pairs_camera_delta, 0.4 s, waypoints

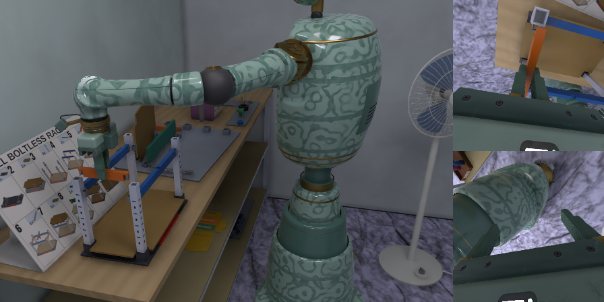R 450 141 1970, -23 97 -2, 44 12 89, 110. L -312 56 1072, 2 91 42, 23 -42 88, 11. Base. Camera 1566, -2 -91 -42

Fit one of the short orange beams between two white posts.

R: position x=+0 y=+0 z=+0 | L: position x=+0 y=+10 z=+3 grip=-11
